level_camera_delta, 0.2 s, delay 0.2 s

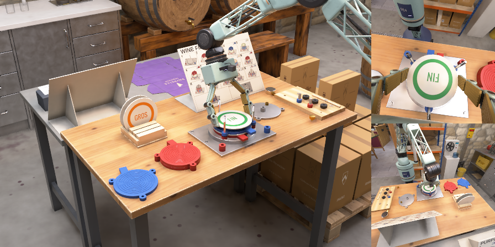R 173 844 1556, 25 89 -37, -82 0 -57, 158. Camera 899, -1 48 88, 100 2 0

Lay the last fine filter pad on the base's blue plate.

R501514500501500501494
